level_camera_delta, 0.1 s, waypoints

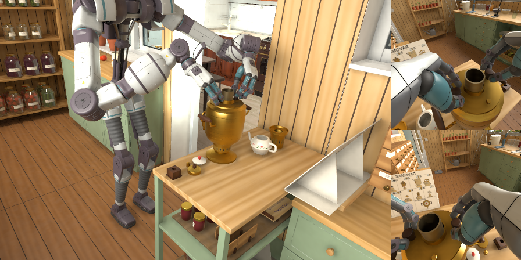R 111 402 1166, 55 83 13, 22 0 -98, 21, tips 17 38 152, 34 78 154, 8 81 155. L 208 402 1245, -40 90 -17, -40 -1 92, 21, tips 26 -39 153, 35 -81 155, 8 -79 153. Base. Camera 708, 2 43 90, 100 -5 0

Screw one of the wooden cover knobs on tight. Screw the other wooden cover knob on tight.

R501501500500499500504t500499500i500503500m500503500 L501501500500500500503t500501500i500499500m500497500 B501500500
